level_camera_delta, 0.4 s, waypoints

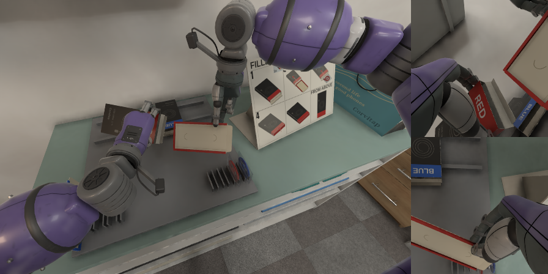R 30 311 322, -20 78 -60, 24 63 74, 0, tips 15 40 124, 23 54 125, 6 55 124, -10 43 56. L -158 338 327, -15 69 71, -19 68 -70, 84, tips 14 3 125, 24 -96 126, 6 -97 125, -10 -43 56. Base. Head -19 49. Camera 488, 0 76 65, 100 0 0

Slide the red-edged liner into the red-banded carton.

R483503507499505498500t501514495i499494498m500494498r500499500 L499501501499499499485t500493501i500504501m500501500r500500500 B500500500 E500497
